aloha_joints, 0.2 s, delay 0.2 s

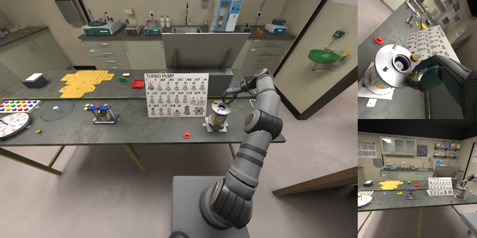R joints 33 54 14 42 28 87 -93, 575 -138 196, 2 4 -100, 39 92 5, 18, tips 12 24 104, 20 55 105, 6 54 105. Torso joints 570. Base. Head 0 50. Camera 17 158 688, 64 0 -77, 0 -100 0
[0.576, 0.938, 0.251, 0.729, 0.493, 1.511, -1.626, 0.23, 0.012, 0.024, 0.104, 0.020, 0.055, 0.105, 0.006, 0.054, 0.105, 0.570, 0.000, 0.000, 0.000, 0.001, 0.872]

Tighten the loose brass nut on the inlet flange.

[0.579, 0.696, 0.172, 1.123, 0.601, 1.178, -1.476, 0.05, 0.017, 0.048, 0.094, 0.018, 0.043, 0.101, 0.004, 0.042, 0.100, 0.569, 0.000, 0.000, 0.000, 0.002, 0.872]
